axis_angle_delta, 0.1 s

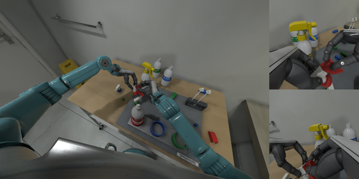R 468 52 992, 29 81 -51, 95 -30 5, 7, tips 15 33 124, 23 57 125, 5 54 125. L 483 93 967, -39 -45 -80, -85 50 14, 12, tips 14 -32 124, 20 -60 125, 3 -58 125. Base. Camera 129 15 1397, 61 12 -78, 20 -98 0

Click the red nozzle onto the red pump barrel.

right position: 0.0 0.1 -0.1; rotation: -0.15 0.89 0.42 0.2; gripper: 0.0; thumb: 0.3 2.1 -0.7; index: -0.2 -1.4 -0.6; middle: 0.0 -0.5 -0.2
left position: -0.1 -0.3 0.3; rotation: -0.86 -0.02 -0.51 0.5; gripper: 0.0; thumb: 0.3 -2.2 -0.8; index: 0.0 1.3 -0.5; middle: 0.1 0.9 -0.4
